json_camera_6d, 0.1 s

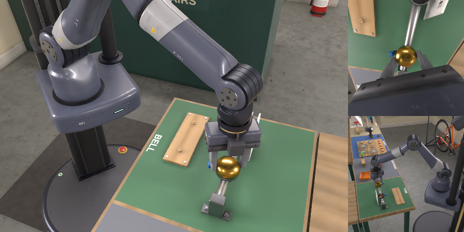R 126 110 755, 3 73 68, 99 -9 6, 59. Base. Camera 1537, -3 -73 -68
{"arm": {"position": [0.126, 0.110, 0.755], "rotation": [-0.105, -0.678, 0.727, 0.994, -0.091, 0.059], "gripper": 0.059}, "base": [0.000, 0.000, 0.000]}

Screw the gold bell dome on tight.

{"arm": {"position": [0.126, 0.111, 0.753], "rotation": [0.374, -0.640, 0.671, 0.927, 0.229, -0.298], "gripper": 0.054}, "base": [0.000, 0.000, 0.000]}
